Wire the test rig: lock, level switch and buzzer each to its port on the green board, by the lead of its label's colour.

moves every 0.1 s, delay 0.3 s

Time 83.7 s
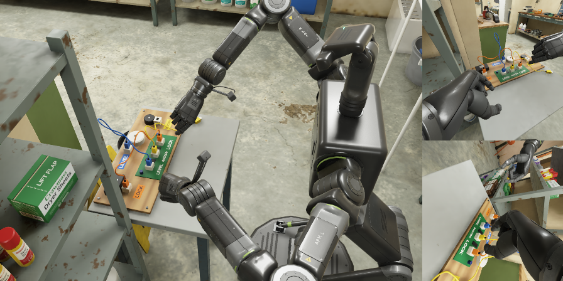C547 R475724482448585512476500403023t515521624i515573625m506543574r490540566l479539559e559649550 L476722421522582553593499463023t515480624i515427626m506457574r490460566l479461559e528672323

R540492561501502500500e566554539 L497506569500510501500
R540492561501502500500 L496506569500509500500
R540492559501502499500 L496506568501508500500
R539493557 L496507567501508501500e476514562
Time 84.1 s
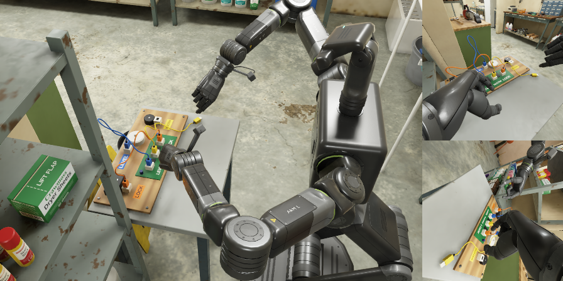C547 R492721506449585513474499403023t515520624i515573625m506543574r490540566l479539559e585669572 L474725450529582549586499450023t515480624i515427626m506457574r490460566l479461559e510668347

R537493554 L496507567501507501500e481514565
R529494543 L496508567500506501500e487517565
R520496530 L497512566500504500500e492523565
R510497515 L501523557501502500500e497523560
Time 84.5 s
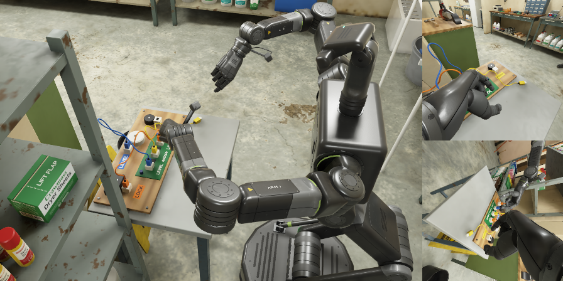C547 R510717534449585515472499404023t515520624i515573625m506543574r490540566l479539559e610686576 L473729483536582545579500438023t515480624i515427626m506457574r490460566l479461559e499673373

L505534545
R501499499 L506534529
L505526514
L503514503
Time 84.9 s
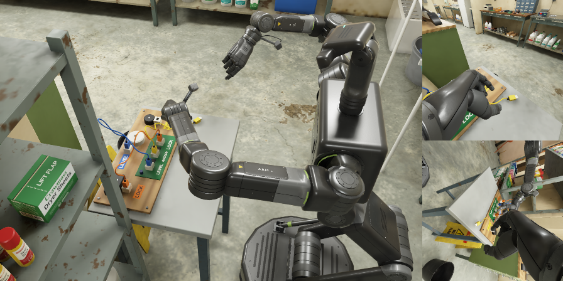C547 R515717542449585515472500404023t515520624i515573625m506543574r490540566l479539559e616691576 L473737506539582543575499434023t515480624i515427626m506457574r490460566l479461559e497683397

hold
L500499498
L500499499
hold
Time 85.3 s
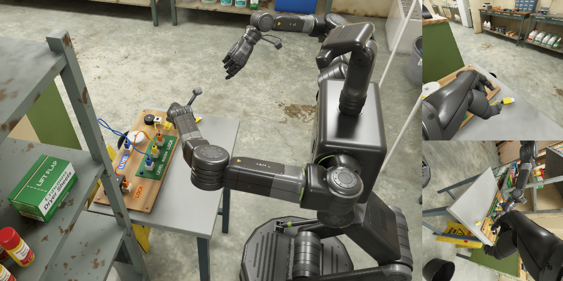C547 R515717542450585515472500404023t515520624i515573625m506543574r490540566l479539559e616691576 L475746512538582543576500435023t515480624i515427626m506457574r490460566l479461559e497687402

hold
R500499498 L500499498
R500499497 L500499497
hold
hold
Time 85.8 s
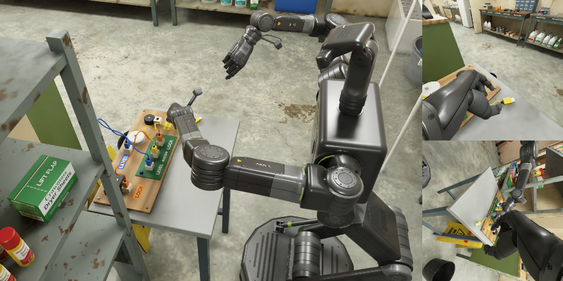C547 R515717542450585515472500404023t515520624i515573625m506543574r490540566l479539559e616691576 L475746512538582544576500435023t515480624i515427626m506457574r490460566l479461559e498687402

hold
L504504503500502501500t500497500i500504500
L508510507500505501500i500503500
L512517510500507500500t501493499i501507499m500500498r500500499l500500499
L514520512500508500500t500496500i500505500m500499500r500499500l501500500
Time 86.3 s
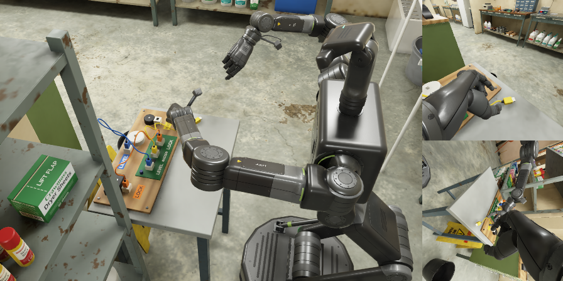C547 R515717542450585515472500404023t515520624i515573625m506543574r490540566l479539559e616691576 L475746512538582544576500435023t515480624i515427626m506457574r490460566l479461559e497688402

L512519510t500496500i500505500r500500501
L508515506500502500500t500497500i500504500m500500501r500500501l500500501
L504508502t500496500i500505500
L502503500i500505500
